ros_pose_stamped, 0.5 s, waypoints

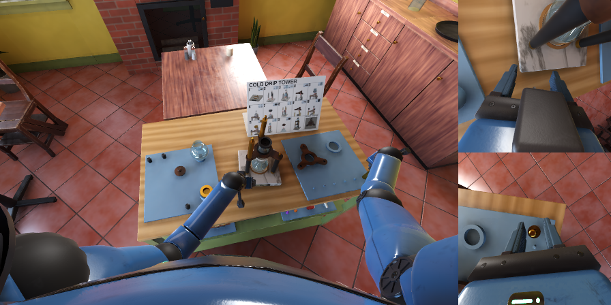R 575 -656 103, 28 -42 -87, -83 -55 0, 38. L 491 -53 70, 42 -26 -87, -16 -96 22, 69. Base. Head 3 57. Camera 100 3 917, 54 3 -84, 5 -100 0
right_pose: {position: {x: 0.5748, y: -0.6561, z: 0.1030}, orientation: {x: 0.851, y: -0.456, z: 0.228, w: 0.124}}
right_gripper: {position: 0.0378}
left_pose: {position: {x: 0.4908, y: -0.0528, z: 0.0704}, orientation: {x: 0.965, y: -0.053, z: 0.224, w: 0.125}}
left_gripper: {position: 0.0695}
base: {forward: 0.0000, left: 0.0000, turn_left: 0.000}
head: {pan: 0.051, tilt: 0.996}

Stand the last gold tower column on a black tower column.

right_pose: {position: {x: 0.5745, y: -0.6557, z: 0.1023}, orientation: {x: 0.851, y: -0.456, z: 0.228, w: 0.124}}
right_gripper: {position: 0.0000}
left_pose: {position: {x: 0.4907, y: -0.0527, z: 0.0704}, orientation: {x: 0.965, y: -0.053, z: 0.224, w: 0.125}}
base: {forward: 0.0000, left: 0.0001, turn_left: 0.000}
head: {pan: 0.049, tilt: 0.996}
